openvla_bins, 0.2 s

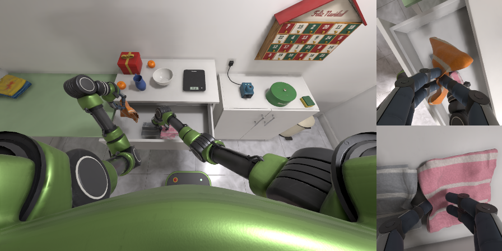R -188 21 965, 14 43 89, 99 -6 -12, 22, tips 0 -20 145, 12 19 146, -12 19 146. L -367 -110 696, -1 40 92, 48 -80 36, 0, tips 0 8 145, 12 -5 147, -12 -4 147. Base. Head 0 64. Camera 1683, 0 -43 -90

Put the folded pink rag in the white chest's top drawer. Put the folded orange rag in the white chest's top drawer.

128 128 128 128 128 128 57 128 129 128 128 126 128 128 127 128 128 128 128 128 128 128 0 128 128 128 128 128 128 128 128 128 128 128 128 128 128
